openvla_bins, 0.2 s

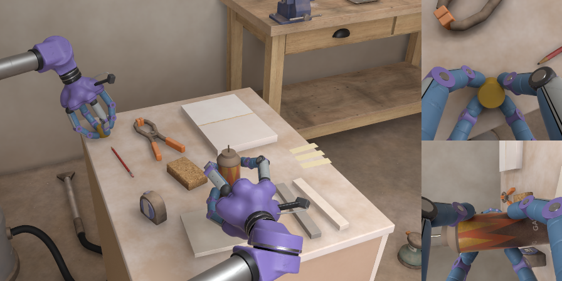R 43 85 1080, -26 -40 88, -65 75 14, 69, tips 0 -45 178, 44 -2 178, -2 43 178, -45 2 178. L -338 -36 1522, 37 79 49, 62 18 -76, 31, tips 0 24 179, 26 0 178, 1 -27 178, -26 0 178. Camera 1637, -1 -84 -54

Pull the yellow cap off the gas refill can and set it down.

128 128 128 128 128 128 71 128 128 128 128 128 128 128 128 128 128 128 128 128 126 127 128 128 128 21 128 147 138 151 126 142 129 104 143 106 129 142
